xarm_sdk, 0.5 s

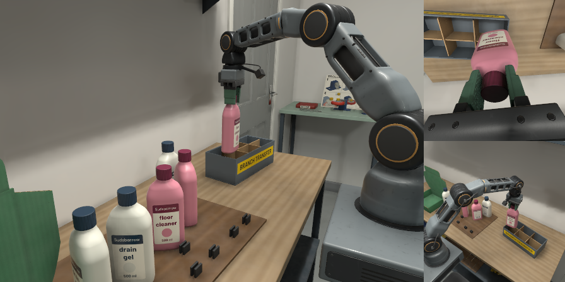R 564 -235 298, 1 0 -100, -8 100 0, 34. Base. Camera 132 711 456, 46 -84 -28, -88 -48 0
arm.set_servo_cartesian([564.0, -235.2, 297.6, -179.8, 0.7, -175.2])
arm.set_gripper_position(305)
base.move(0.0, 0.0, 0.0)

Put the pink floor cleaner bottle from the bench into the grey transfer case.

arm.set_servo_cartesian([549.0, -246.3, 298.2, -180.0, 0.7, -188.1])
arm.set_gripper_position(2)
base.move(0.1, 0.0, 0.0)
